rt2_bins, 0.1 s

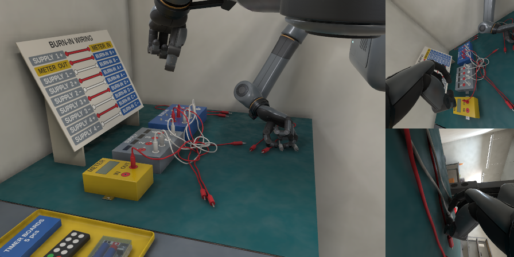R 265 -230 6, -11 70 -70, -98 2 17, 3, tips 17 33 108, 25 61 109, 6 44 75, -13 40 67. L 501 100 293, 17 -1 -99, -48 87 -9, 7, tips 17 -30 108, 25 -63 109, 6 -44 75, -13 -40 66. Base. Camera 252 762 424, 26 -90 -35, -96 -28 0

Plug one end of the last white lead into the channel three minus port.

0 128 128 128 128 128 128 255 128 129 128 128 128 128 128 128 128 128 128 128 128 128 128 128 128 128 235 128 128 128 128 128 128 128 128 128 128 128 128 128 128 128
